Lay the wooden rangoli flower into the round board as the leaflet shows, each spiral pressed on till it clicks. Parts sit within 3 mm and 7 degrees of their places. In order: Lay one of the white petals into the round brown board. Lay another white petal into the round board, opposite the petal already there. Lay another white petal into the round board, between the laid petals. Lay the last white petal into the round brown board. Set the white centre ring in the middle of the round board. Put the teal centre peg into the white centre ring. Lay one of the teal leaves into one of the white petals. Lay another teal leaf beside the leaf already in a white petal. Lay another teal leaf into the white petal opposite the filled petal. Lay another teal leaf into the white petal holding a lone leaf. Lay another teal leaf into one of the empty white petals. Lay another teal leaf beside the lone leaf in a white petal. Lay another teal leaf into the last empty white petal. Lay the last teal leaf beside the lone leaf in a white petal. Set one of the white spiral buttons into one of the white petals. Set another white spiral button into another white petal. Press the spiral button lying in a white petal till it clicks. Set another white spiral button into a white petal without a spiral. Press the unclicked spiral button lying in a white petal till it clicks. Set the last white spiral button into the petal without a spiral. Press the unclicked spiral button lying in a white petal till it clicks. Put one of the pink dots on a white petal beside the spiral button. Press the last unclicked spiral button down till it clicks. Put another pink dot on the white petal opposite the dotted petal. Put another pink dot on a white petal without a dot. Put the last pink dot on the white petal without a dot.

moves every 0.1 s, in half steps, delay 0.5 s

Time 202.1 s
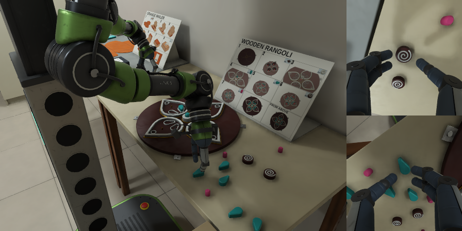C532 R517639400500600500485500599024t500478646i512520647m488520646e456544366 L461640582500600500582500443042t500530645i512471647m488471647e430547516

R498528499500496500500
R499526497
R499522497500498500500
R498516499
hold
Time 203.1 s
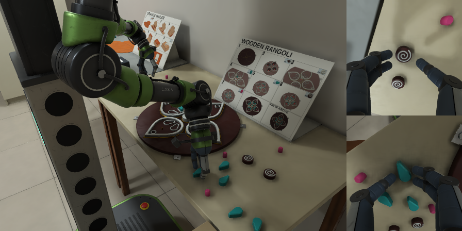C532 R516646400500600500482500598028t500477646i512522647m488522647e459546368 L461640582500600500582500443042t500530645i512471647m488471647e430547516

hold
Rt500506500m500495500
Rt500506500i500494500m500495500
Rt500506500i500494500m500495500
Rt500501500i500499500m500498500
Rt500504498i500497498m500498499
Rt500506497i500496498m500497498
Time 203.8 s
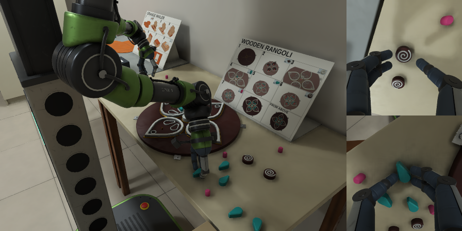C532 R516646400500600500482500598020t500481646i512518647m488518647e459546368 L461640582500600500582500443042t500530645i512471647m488471647e430547516

R499488497t500508497i500494498m500496498
R499468497t500506498m500495499
R495442513500488500500m500495499
R488422542500466500500
R480426576500444500500
R473450602500430500500
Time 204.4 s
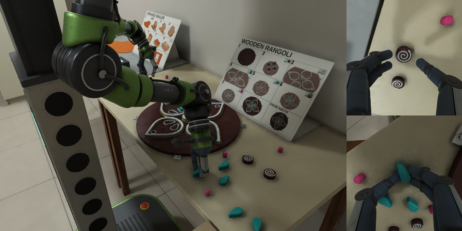C532 R516646400500600500482500598015t500484646i512516647m488517647e459546368 L461640582500600500582500443042t500530645i512471647m488471647e430547516

R468476619502422501500
R464490634502412501500
R462496641501402503500
R460498645501398503500
R459500642502396501500
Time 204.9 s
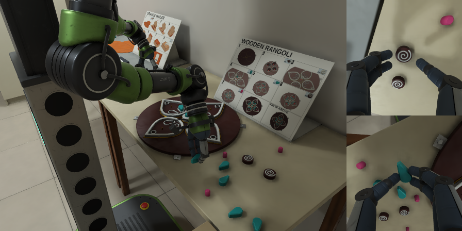C532 R515634407501600500465501594015t500484646i512516647m488516647e462544360 L461640582500600500582500443042t500530645i512471647m488471647e430547516

R459500640502396501500
R460500641502396501500
R462498641502398501500
R461500643502402501500
R462504641503410499500
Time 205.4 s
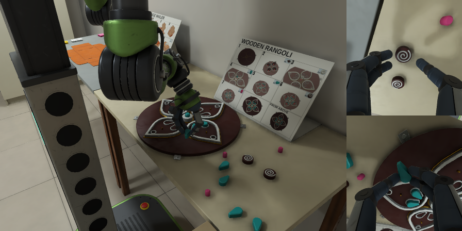C532 R507631436500600499414500550015t500484646i512516647m488516647e482548363 L461640582500600500582500443042t500530645i512471647m488471647e430547516

R465514632503422499500
R474526600503440502500
R484534565503460502500
R492524530502478501500
R497512510
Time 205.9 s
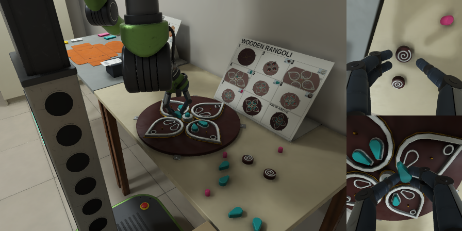C532 R499631468500600499403500474015t500484646i512516647m488516647e486552380 L461640582500600500582500443042t500530645i512471647m488471647e430547516

hold
hold
hold
R502508497501502503500
R502516497503502504500
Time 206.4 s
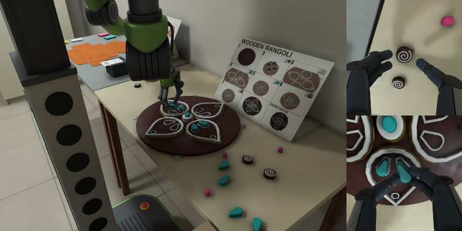C532 R493636489500600500423500436015t500484646i512516647m488516647e485553395 L461640582500600500582500443042t500530645i512471647m488471647e430547516

R502522497
R502522497501500503500
R501518498
R499514497
R498510499
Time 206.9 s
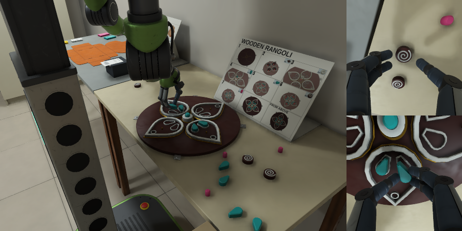C532 R493637489500600500424500435015t500484646i512516647m488516647e485553396 L461640582500600500582500443042t500530645i512471647m488471647e430547516

hold
R499504497
hold
R501504498
hold
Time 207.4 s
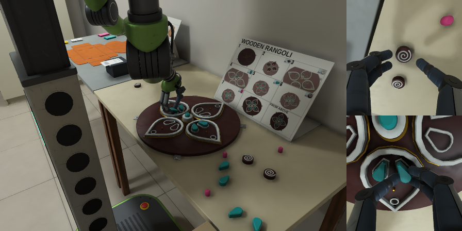C532 R494642489498600500424498436015t500484646i512516647m488516647e485553397 L461640582500600500582500443042t500530645i512471647m488471647e430547516

hold
Rt500504499i500496499m500496499
Rt500501500i500499500m500499500
Rt500499500i500501500m500501500
Rt500498500i500502500m500502500
Rt500497500i500504500m500504500
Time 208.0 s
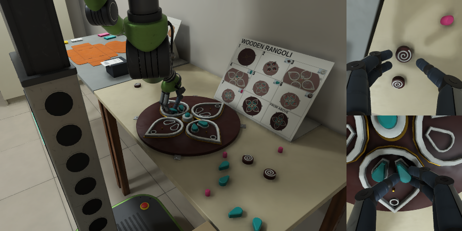C532 R493642489497600500424498435015t500484646i512515647m488516647e485553398 L461640582500600500582500443042t500530645i512471647m488471647e430547516

Rt500497500m500504500
Ri500504501m500503500
Ri500505502m500501500
R497498496i500505502
R498482495i500506502
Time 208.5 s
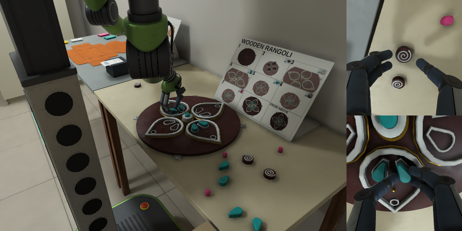C532 R494642489497600500424498435018t500482646i512516646m488518647e485553398 L461640582500600500582500443042t500530645i512471647m488471647e430547516

R500462488500504500500t500499500
R518448460500520500500t500499499i500501500
R538450425500540500500i500499499
R555466393500560500500i500498499
R566482379500572500500m500499500
R571494370499584497500i500499500
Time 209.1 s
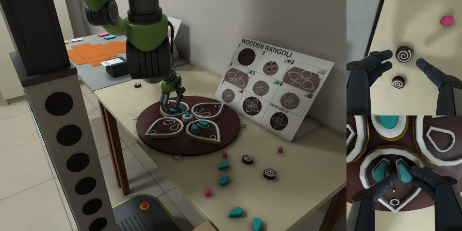C532 R493642489498600500424498436024t500479646i512520647m488521647e485553397 L461640582500600500582500443042t500530645i512471647m488471647e430547516

R572498368499590497500
R570500367497596496500
R570500367497598498500
R570500367497600498500
R571500365497598498500
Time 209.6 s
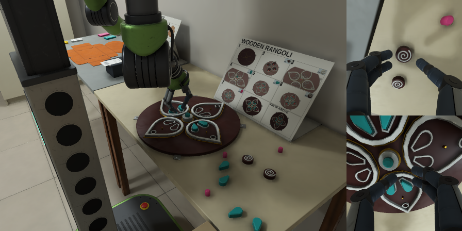C532 R502633473497600502407498463025t500479645i512521646m488521647e485552382 L461640582500600500582500443042t500530645i512471647m488471647e430547516

R571500365497596498500
R570502367497590498500
R569508369497584498500
R564514378497574498500
R549528404497558498500
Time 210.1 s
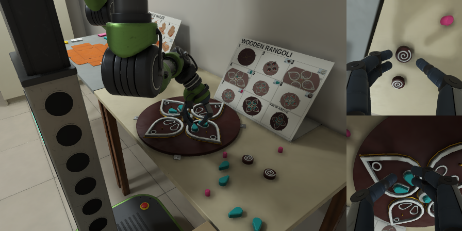C532 R516632447499600502403498526024t500478645i512520646m488520647e479550370 L461640582500600500582500443042t500530645i512471647m488471647e430547516

R532538435497540498500
R517530466
R507516483498510499500
hold
hold
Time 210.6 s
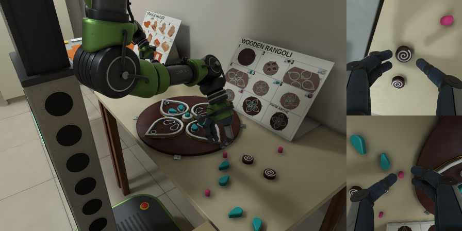C532 R533634416500600501447499585024t500478645i512520646m488520647e466549373 L461640582500600500582500443042t500530645i512471647m488471647e430547516

hold
R498510499500496500500t500498500i500502500m500502499
R497520501500494500500
R497526501500494500500m500502500
R498526499
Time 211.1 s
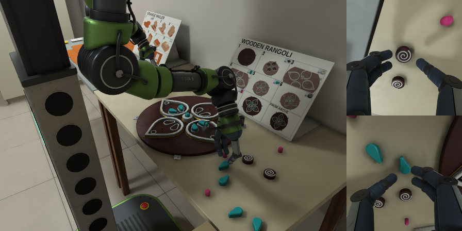C532 R538639407500600500464500593024t500478645i512520646m488520647e465550378 L461640582500600500582500443042t500530645i512471647m488471647e430547516

R498526499500496500500
R498522499
R499516497
R499510497
hold
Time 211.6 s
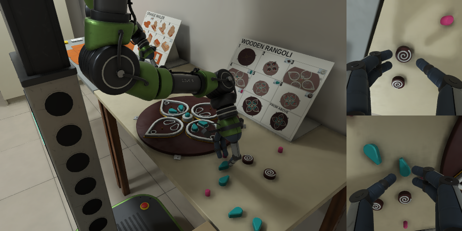C532 R537642408500600500461500592028t500477645i512522647m488522646e466550379 L461640582500600500582500443042t500530645i512471647m488471647e430547516

hold
hold
Rt500504500i500496500m500495500
Ri500495500
Rt500505500m500494500
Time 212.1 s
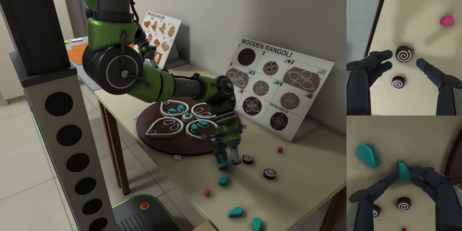C532 R537646407500600500460500592028t500477645i512522647m488522647e468550380 L461640582500600500582500443042t500530645i512471647m488471647e430547516

Rt500505500i500495500m500494500
Rt500505500i500495500m500494500
Rt500505500i500495500m500494500
Rt500501499i500499499m500498499
Rt500504498i500497498m500496498
R499498497
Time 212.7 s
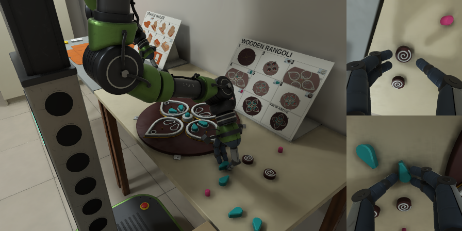C532 R537646407500600500460500592021t500480645i512518647m488518647e468550380 L461640582500600500582500443042t500530645i512471647m488471647e430547516

R499480497t500506498i500496499
R499460502t500505499
R494434522501496498500
R490422547500492500500
R485434583500486500500
R482458614502484501500
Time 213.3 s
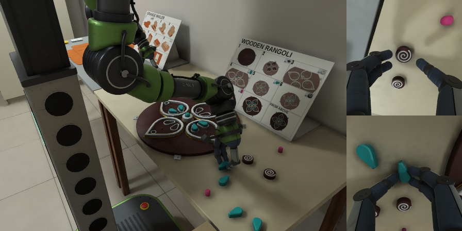C532 R537646407500600500460500592015t500483645i512516646m488514647e468550380 L461640582500600500582500443042t500530645i512471647m488471647e430547516

R479480632502482501500
R476492638502480501500
R476498640502478501500
R476500640501476503500
R475500639501476503500
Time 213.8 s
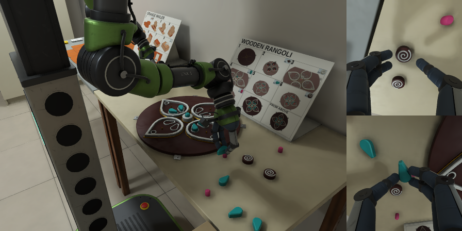C532 R536633415501600500456501590015t500483645i512516647m488515647e468550376 L461640582500600500582500443042t500530645i512471647m488471647e430547516

R475498639502478501500
R476498638502478501500
R477500639502480501500
R478504634502480501500
R478510625502484501500
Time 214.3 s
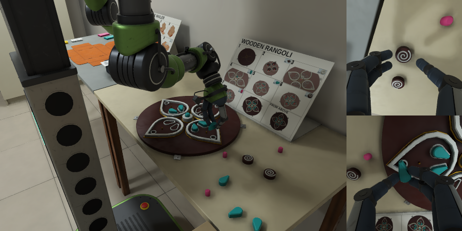C532 R531631445501600500442501582015t500483645i512516647m488515647e482553386 L461640582500600500582500443042t500530645i512471647m488471647e430547516

R483522596502488501500
R488532562502492501500
R493526528
hold
hold
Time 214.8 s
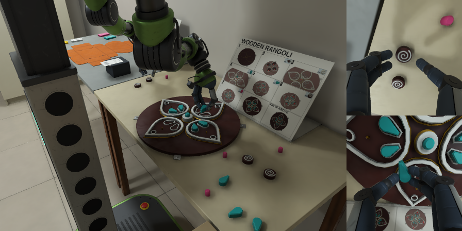C532 R526632477501600500430501571015t500483645i512516647m488515647e490551410 L461640582500600500582500443042t500530645i512471647m488471647e430547516

hold
hold
R500508500500498500500
R500516500498496499500
R500520500
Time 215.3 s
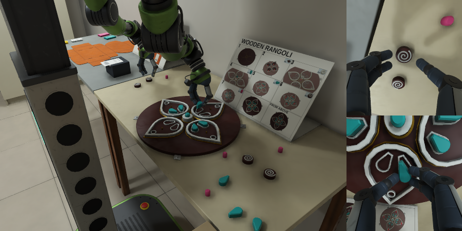C532 R524637491500600500425500567015t500483645i512516647m488515647e493547425 L461640582500600500582500443042t500530645i512471647m488471647e430547515

R499520497
R499518497
R499516497
R499510497
R499506497
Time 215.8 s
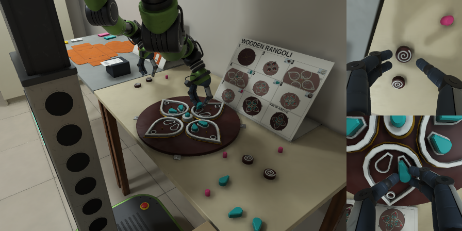C532 R524638491500600500425500566015t500483645i512516647m488515647e493547426 L461640582500600500582500443042t500530645i512471647m488471647e430547516

hold
hold
hold
Rt500503499i500498500m500499500
Rt500501500i500500501m500500501
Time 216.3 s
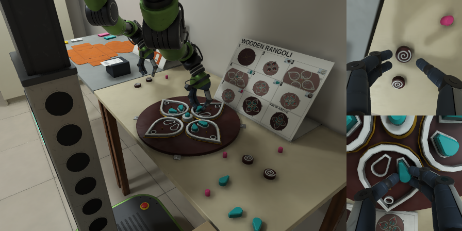C532 R524642491501600499424501565015t500483646i512515647m488514647e493545428 L461640582500600500582500443042t500530645i512471647m488471647e430547515

Rt500498500i500502500m500502500
Rt500497500i500503500m500503500
Rt500497500i500504500m500504500
hold
Ri500505501m500505501
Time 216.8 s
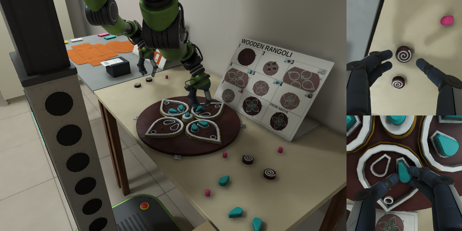C532 R523642491500600500424501565015t500483646i512515646m488514646e493545428 L461640582500600500582500443042t500530645i512471647m488471647e430547516

Ri500505501m500505501
R499490497i500506501m500505501
R498470495i500503501m500506502
R502452471500510500500m500503501
R510446430500526500500i500499500m500501500
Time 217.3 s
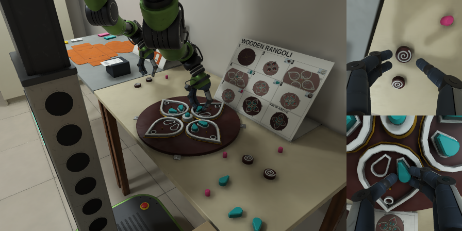C532 R524642491500600500424501565019t500479646i512516645m488515645e493545428 L461640582500600500582500443042t500530645i512471647m488471647e430547516

R519458389500542500500m500499500
R523476361500554500500
R525490349500564500500
R527496345499570502500
R527498345497576501500
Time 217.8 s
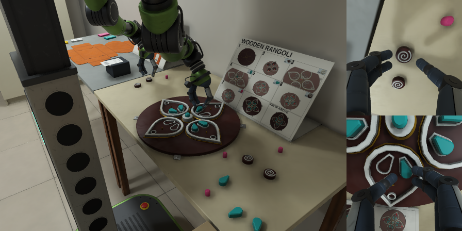C532 R524637489501600500426501568025t500479646i512521647m488521647e493547425 L461640582500600500582500443042t500530645i512471647m488471647e430547516

R526500347498580499500
R524500346501582498500
R525500344504582497500
R525500344505582496500
R524500346503584495500
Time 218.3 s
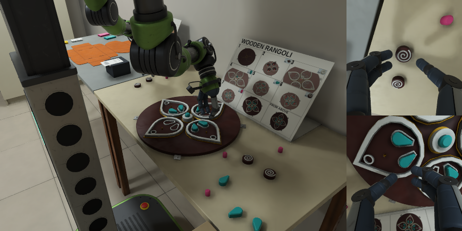C532 R529632458500600500463500593024t500479646i512520646m488520647e489552401 L461640582500600500582500443042t500530645i512471647m488471647e430547516

R526500347500586496500
R526500347499586497500
R526500347499584497500
R526500347499582497500
R528500348497578498500
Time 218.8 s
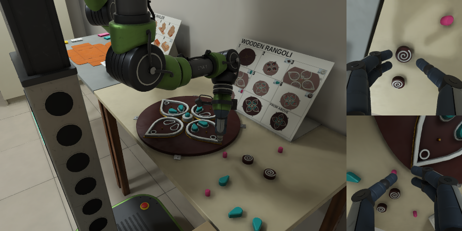C532 R536632424501600502526497597024t500479646i512520646m488520647e479552386 L461640582500600500582500443042t500530645i512471647m488471647e430547516

R529500346497574498500
R526504347497570501500
R528508348497564501500
R525520370497554505500
R520534403500542509500
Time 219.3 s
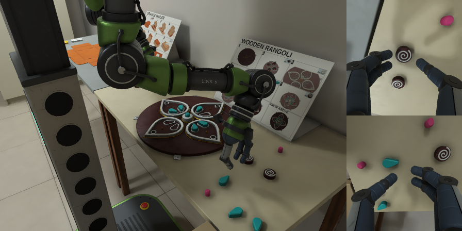C532 R541632394504600502575495566024t500479646i512520646m488520647e470552390 L461640582500600500582500443042t500530645i512471647m488471647e430547516

R512536442500528509500
R506522473
R501508489
hold
hold
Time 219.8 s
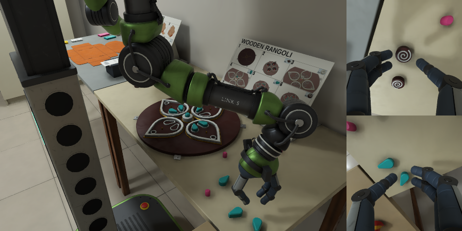C532 R547635360503600500599497515024t500479646i512520646m488520647e484553393 L461640582500600500582500443042t500530645i512471647m488471647e430547516

hold
hold
R500510500t500498499i500502500m500502499
R498520499m500502499
R498526499m500502500
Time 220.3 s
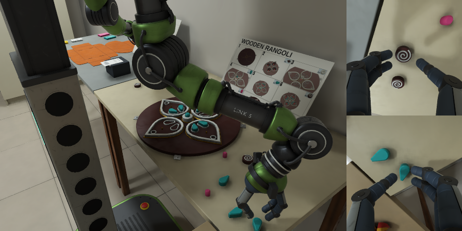C532 R548639354500600500600500507024t500479646i512520646m488520647e492553389 L461640582500600500582500443042t500530645i512471647m488471647e430547516

R498526499501500498500
R498524499
R498522499
R498516499
R498510499
hold
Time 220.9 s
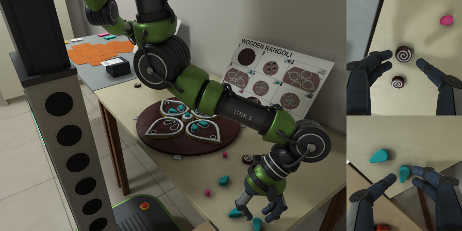C532 R548642354500600499600500507027t500477645i512522646m488521646e493553389 L461640582500600500582500443042t500530645i512471647m488471647e430547516

hold
hold
hold
hold
hold
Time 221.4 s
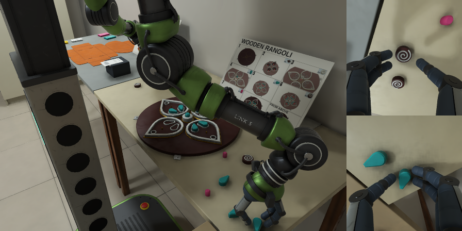C532 R548646354500600500600500507028t500477645i512522646m488522647e495552388 L461640582500600500582500443042t500530645i512471647m488471647e430547516

R497500501
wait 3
Rt500503500i500496500m500496500
Rt500504500i500495500m500495500
Rm500495500
Rt500504500i500495500m500495500
Rt500504500i500495500m500495500
Ri500495500m500495500
Rt500499500i500495500m500500499
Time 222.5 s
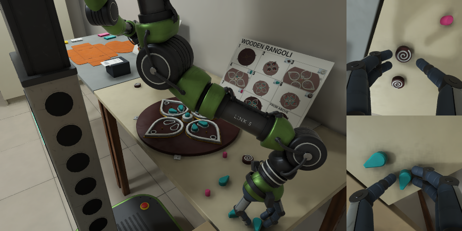C532 R548646355500600500600500507027t500477645i512521646m488521647e495552388 L461640582500600500582500443042t500530645i512471647m488471647e430547516

Rt500501500i500499500m500498499
Rt500505498i500498498m500496498
Ri500499499m500496499
R499496497t500504499
R498478499
R498458503501502498500
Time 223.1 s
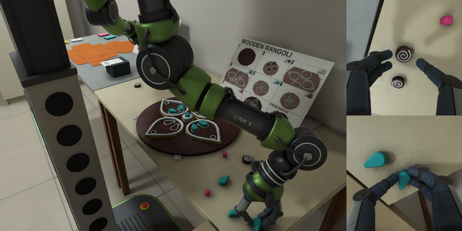C532 R548646355500600500600500507016t500481646i512514647m488516647e495552388 L461640582500600500582500443042t500530645i512471647m488471647e430547516

R495434525497504489500
R490422551494510478500
R481434590494518474500
R476458620500528475500t500504499i500498499
R476480638507538483500
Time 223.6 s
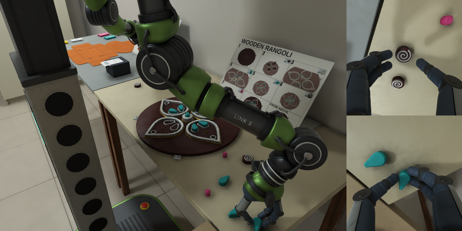C532 R548645355500600500600500507015t500482645i512514646m488516647e494552388 L461640582500600500582500443042t500530645i512471647m488471647e430547516

R477494643511544492500m500495499
R481498645514546503500
R481500645514546512500
R481500645513542521500
R478502646510540526500
